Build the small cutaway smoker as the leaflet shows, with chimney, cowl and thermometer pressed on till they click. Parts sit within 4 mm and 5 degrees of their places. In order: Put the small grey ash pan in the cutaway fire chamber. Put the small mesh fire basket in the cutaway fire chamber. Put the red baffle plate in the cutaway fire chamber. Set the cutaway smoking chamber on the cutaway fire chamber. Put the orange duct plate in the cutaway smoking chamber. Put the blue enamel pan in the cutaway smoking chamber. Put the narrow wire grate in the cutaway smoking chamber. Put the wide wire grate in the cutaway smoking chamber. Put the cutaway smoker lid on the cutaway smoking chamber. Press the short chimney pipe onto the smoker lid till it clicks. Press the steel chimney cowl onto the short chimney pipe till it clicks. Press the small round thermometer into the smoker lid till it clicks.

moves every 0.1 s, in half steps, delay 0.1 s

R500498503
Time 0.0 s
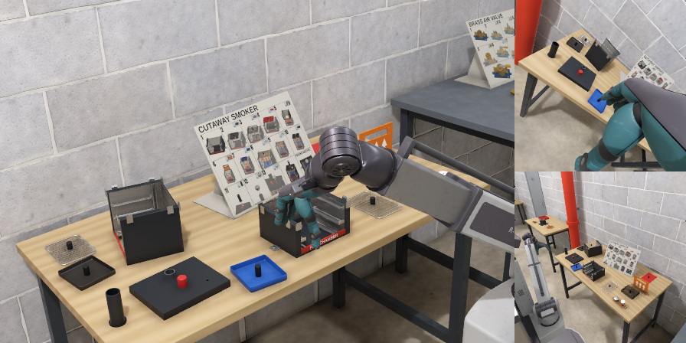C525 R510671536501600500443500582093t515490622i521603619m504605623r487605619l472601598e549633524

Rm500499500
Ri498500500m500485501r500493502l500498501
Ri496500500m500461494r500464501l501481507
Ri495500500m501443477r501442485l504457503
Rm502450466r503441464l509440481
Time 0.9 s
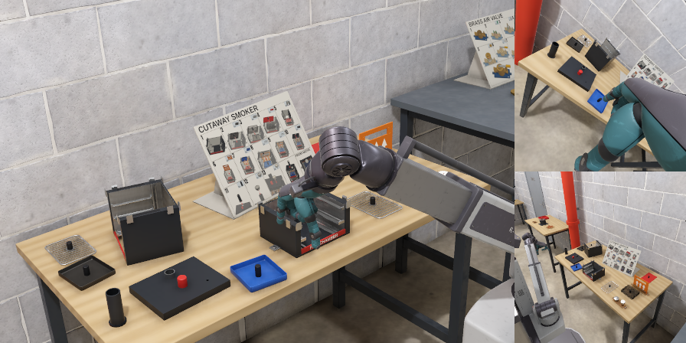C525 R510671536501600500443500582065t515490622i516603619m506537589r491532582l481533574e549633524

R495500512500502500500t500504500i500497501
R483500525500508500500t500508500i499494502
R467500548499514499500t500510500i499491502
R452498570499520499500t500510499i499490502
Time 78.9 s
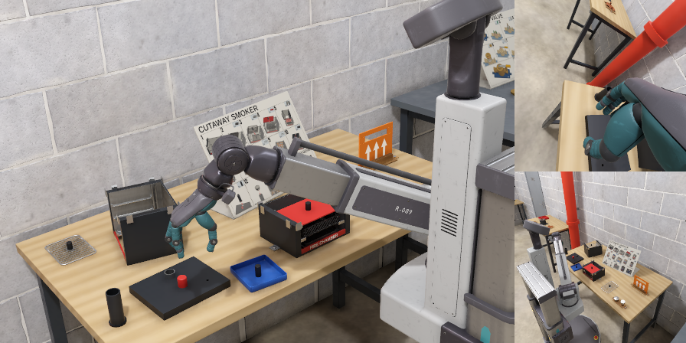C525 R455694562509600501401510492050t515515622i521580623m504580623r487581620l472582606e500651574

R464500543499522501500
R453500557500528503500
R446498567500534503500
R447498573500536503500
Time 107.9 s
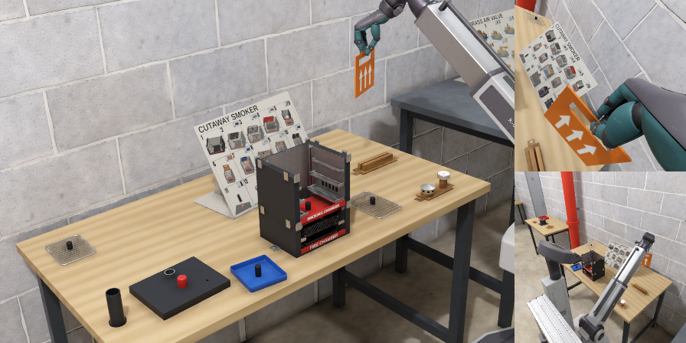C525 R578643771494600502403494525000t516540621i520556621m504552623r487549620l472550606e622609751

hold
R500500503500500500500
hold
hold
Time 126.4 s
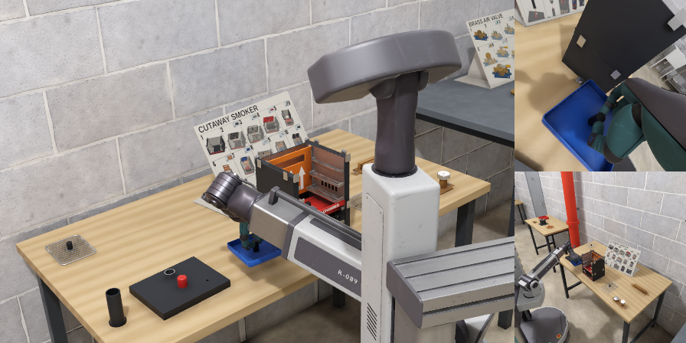C525 R488722613497600498572504569000t518534604i519559604m507532571r492528565l483531557e492679577

R497384530500480500500m500501499r500501498
R497382527500478500500
R497382527500478500500
R496384529500476500500
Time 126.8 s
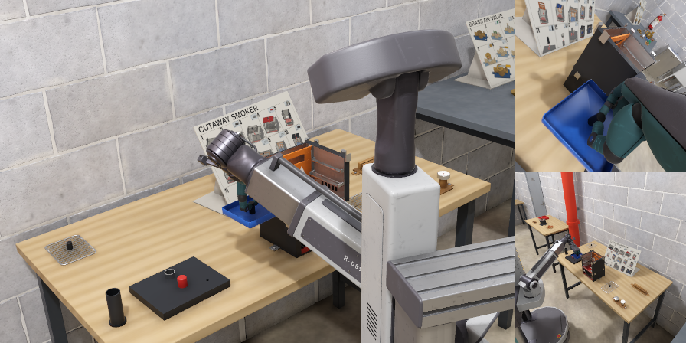C525 R487698618497600497561504579000t518534604i519559604m507532570r492529564l483531557e493659581

R494388533500474500500
R492400536501468499500
R489416539501462499500
R488442540501460501500
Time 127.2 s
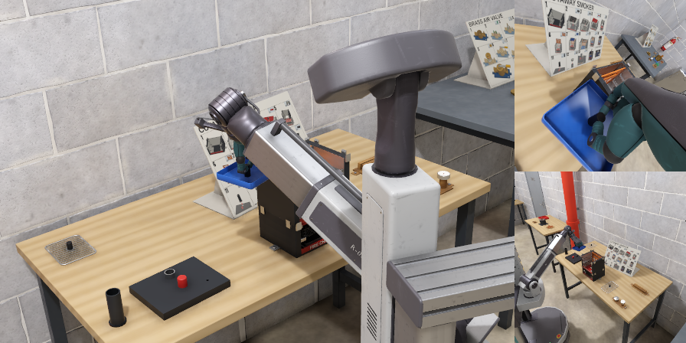C525 R485676625499600496543504590000t518534604i519559604m507533570r493529564l483531557e494639586

R487464537501460501500
R489480533500460500500
R487490529500460500500
R488498527500460500500
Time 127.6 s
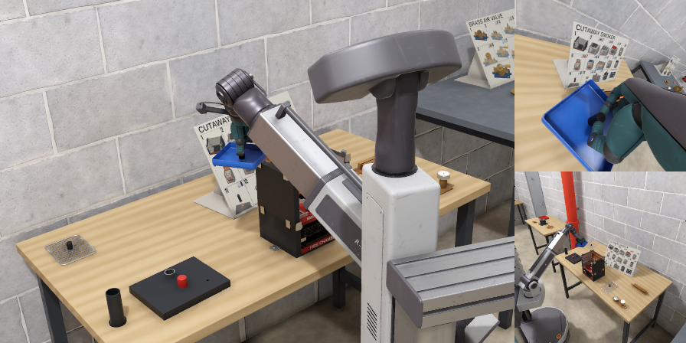C525 R482669632500600496515504599000t518534604i519559604m507533570r493529564l483531557e497630591

R490500523501460501500
R490500520500460503500
R489500517499460501500
R491500513500460500500
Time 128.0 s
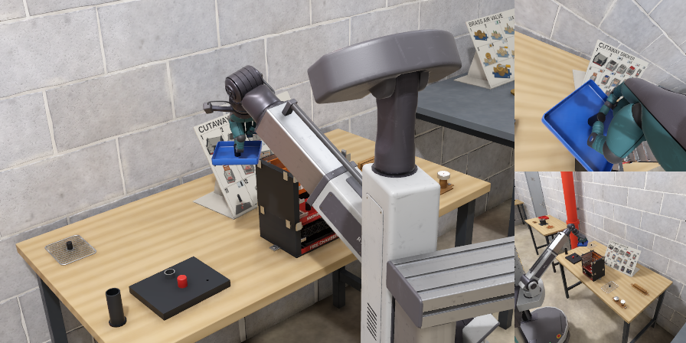C525 R480669636501600496485504599000t518534604i519559604m507533570r493529564l483531557e501630596

R493500510500460500500
R496500507500460500500
R497500506500460500500
R497500503499460501500
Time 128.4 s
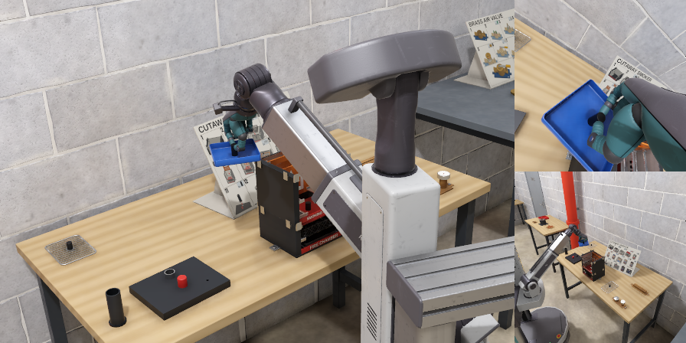C525 R478669638503600496458505590000t518534604i519559604m507533570r493529564l483531557e505630600

R499500499499460501500
R503500497500460500500
R505502494500460500500
R507502493500460500500
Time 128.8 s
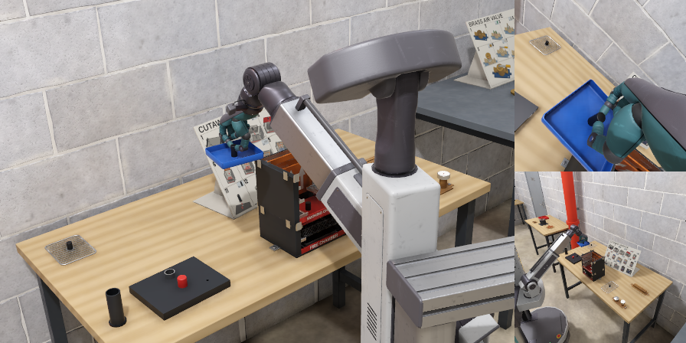C525 R478669637503600497433505574000t518534604i519559604m507533570r493529564l483531557e510631604

R511502491500460500500
R514502488499460501500
R519502491499462501500
R536502508499476499500t499505496i501492496
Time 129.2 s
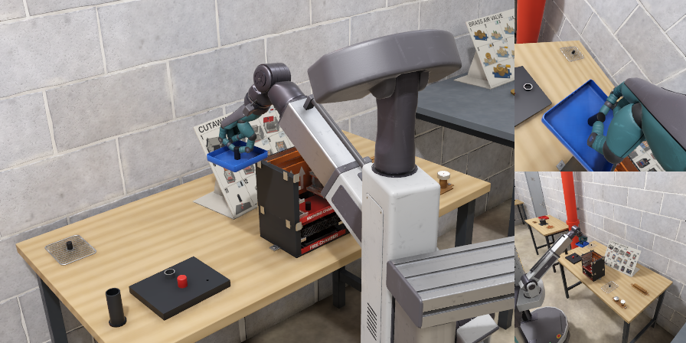C525 R480670635504600498415504552000t518534604i519559604m507533570r493529564l483531557e515631607

R558504531499492499500
R582504553499508499500
R596504564499518499500
R602502566499522499500
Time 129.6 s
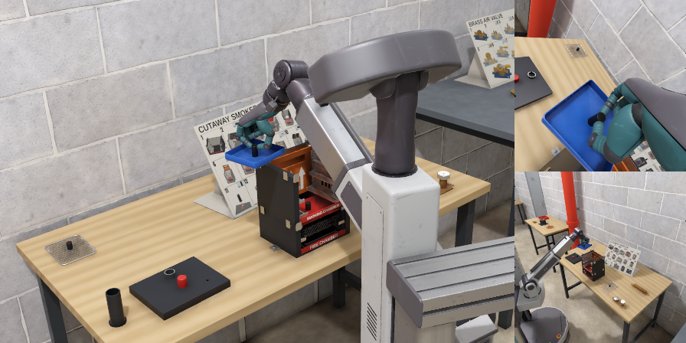C525 R493671642504600498413505549000t518534604i519560605m507533570r493529564l483531557e525632613

R605502563500522500500
R609504559500522500500
R607512552500522497500
R582544537500518497500
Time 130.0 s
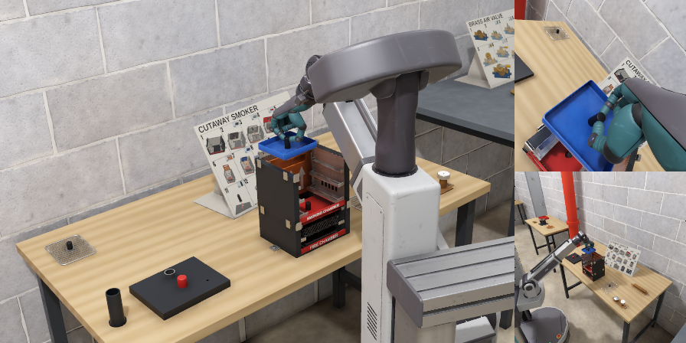C525 R514672654504600496422505562000t518534604i519560605m507533570r493529564l483531557e542633621

R552580523501512499500
R523602513
R507600507
R500580503
